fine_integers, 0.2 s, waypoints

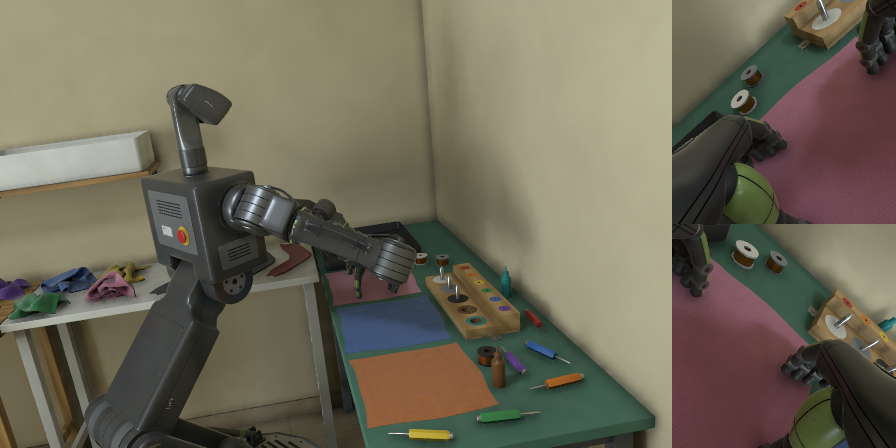R 389 -210 15, 4 3 -100, 87 -49 2, 80, tips 14 -1 124, 21 94 125, 4 94 125, -12 95 122, -28 96 107. L 494 -73 15, -2 -5 -100, -70 71 -3, 80, tips 15 1 125, 21 -94 125, 4 -94 125, -12 -95 122, -28 -96 107. Base. Camera -658 -1250 663, 64 71 -29, 71 -69 -12
38942,-21013,1471,-27032,-15914,-800,8034,1435,-129,12442,2107,9380,12548,404,9432,12542,-1244,9528,12174,-2774,9553,10681,49429,-7259,1509,11806,-28699,683,7990,1512,93,12458,2107,-9378,12548,406,-9417,12541,-1245,-9529,12164,-2766,-9558,10678,0,0,0

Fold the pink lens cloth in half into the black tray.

38840,-20963,1186,-27046,-15927,-808,8022,1511,-111,12456,2103,9385,12545,404,9448,12543,-1248,9576,12179,-2727,9581,10630,49407,-7257,1110,11802,-28691,659,8009,1522,106,12458,2103,-9383,12545,405,-9435,12542,-1249,-9593,12172,-2723,-9584,10628,0,5,2
